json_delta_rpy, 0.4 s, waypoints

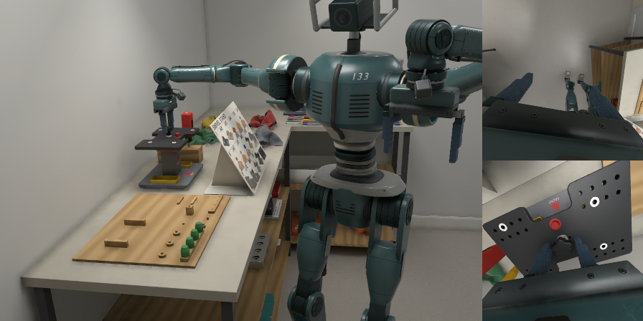R 73 -745 212, 0 1 -100, 96 29 0, 45. L 476 325 392, 0 0 -100, 0 -100 0, 110. Base. Camera 1353 554 673, -76 -56 -32, -58 81 -4

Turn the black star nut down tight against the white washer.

{"right": {"position": {"x": -0.4, "y": -0.2, "z": 0.1}, "rotation": {"roll": 0.0, "pitch": -0.2, "yaw": 2.5}, "grip": 0.18}, "left": {"position": {"x": 0.1, "y": 0.2, "z": -0.1}}}
